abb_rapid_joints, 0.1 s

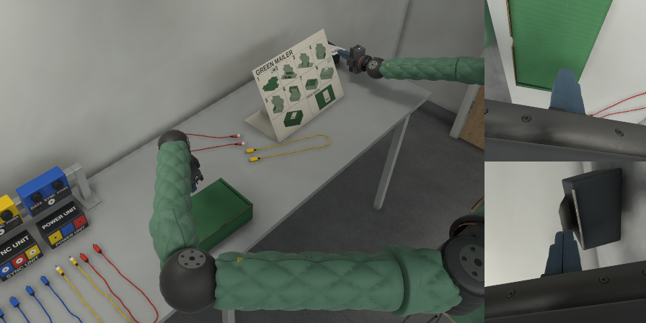R joints 72 56 -94 64 -44 -20 47, 1063 -671 103, 98 -12 -14, -14 2 -99, 0. L joints 104 55 -113 94 107 -70 -57, 830 358 185, 0 -21 -98, 100 -2 0, 0. Torso joints 686. Base. Camera -3 925 1296, 52 -48 -71, -68 -73 0
T_ROB_R: MoveAbsJ [71.7,56.3,-94.1,63.6,-44.1,-20.0,47.2], vmax, fine, tool0;
T_ROB_R: g_MoveTo 0.0;
T_ROB_L: MoveAbsJ [103.6,55.0,-113.1,94.1,106.9,-70.0,-57.2], vmax, fine, tool0;
T_ROB_L: g_MoveTo 0.0;
Set_torso [685.7];
Set_base [0.0,0.0,0.0];

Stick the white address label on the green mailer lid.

T_ROB_R: MoveAbsJ [76.2,62.5,-99.2,74.5,-35.9,-23.7,40.5], vmax, fine, tool0;
T_ROB_R: g_MoveTo 0.1;
T_ROB_L: MoveAbsJ [103.7,55.0,-113.1,94.2,107.0,-70.1,-57.2], vmax, fine, tool0;
T_ROB_L: g_MoveTo 0.1;
Set_torso [684.6];
Set_base [0.0,0.1,0.0];
